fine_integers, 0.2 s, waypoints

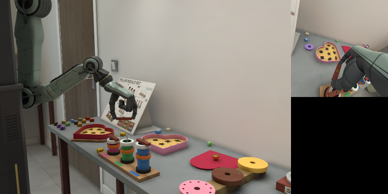R 290 -312 969, 1 0 -100, 59 -81 0, 43, tips 20 14 148, 20 99 150, 8 53 78, -13 51 69. Base. Camera -574 -1113 1262, 78 61 -17, 62 -79 -1
29045,-31220,96937,29864,9718,181,4321,1983,1390,14850,1980,9896,14993,820,5345,7802,-1341,5079,6948,0,0,0

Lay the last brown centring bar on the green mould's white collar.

27113,-33240,97134,30525,7345,25,2796,1965,1995,14871,2036,9225,14975,823,5347,7792,-1340,5089,6951,-4,1,4
